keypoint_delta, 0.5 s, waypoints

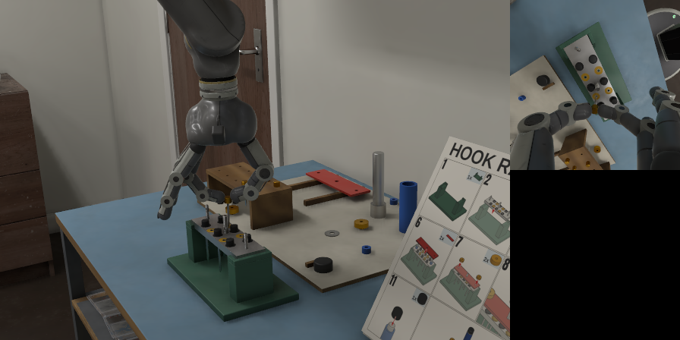R -65 409 1113, 1 100 0, -100 1 5, 8, tips 0 -17 157, 30 101 174, 0 14 160, -30 100 173. Base. Camera 540, -2 31 95, 100 5 0

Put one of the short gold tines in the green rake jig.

R499532499496501501506500501t500501500i500508495m500499500r500508496
